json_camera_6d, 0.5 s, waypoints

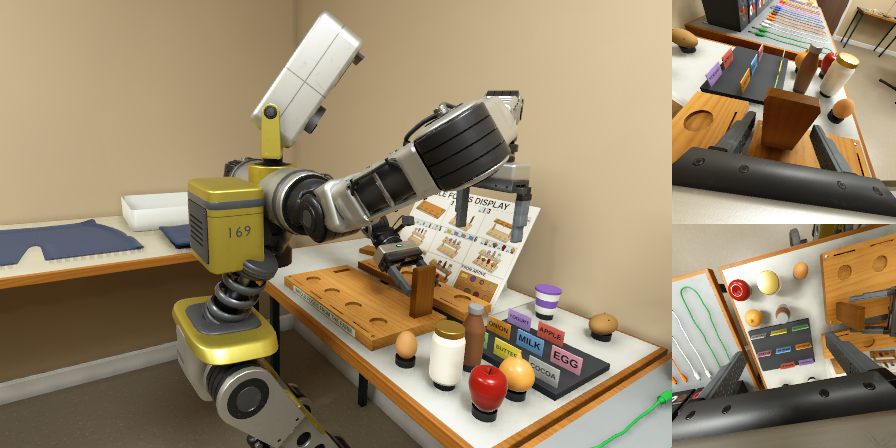R 276 7 761, -3 97 24, -54 -21 81, 110. L 197 143 979, 46 67 -59, -84 11 -53, 76. Base. Camera 462, 3 -97 -24
{"right": {"position": [0.276, 0.007, 0.761], "rotation": [-0.842, 0.104, -0.530, -0.539, -0.214, 0.814], "gripper": 0.110}, "left": {"position": [0.197, 0.143, 0.979], "rotation": [0.287, -0.734, -0.615, -0.842, 0.112, -0.528], "gripper": 0.076}, "base": [0.000, 0.000, 0.000]}

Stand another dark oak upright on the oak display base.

{"right": {"position": [0.275, 0.006, 0.760], "rotation": [-0.842, 0.104, -0.530, -0.539, -0.213, 0.814], "gripper": 0.110}, "left": {"position": [0.178, 0.108, 1.033], "rotation": [0.294, -0.730, -0.616, -0.846, 0.101, -0.523], "gripper": 0.080}, "base": [0.000, 0.000, 0.000]}
